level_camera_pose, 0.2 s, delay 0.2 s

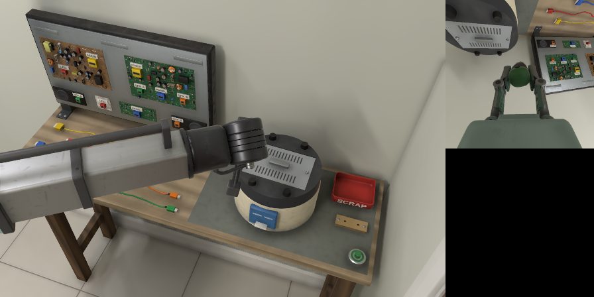R 37 706 670, 1 73 68, -99 -10 12, 32. Base. Camera 986, 0 73 68, 100 0 0
R509676418501573568401490512032 B500500500

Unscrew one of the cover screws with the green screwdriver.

R519660431485599498408486535000
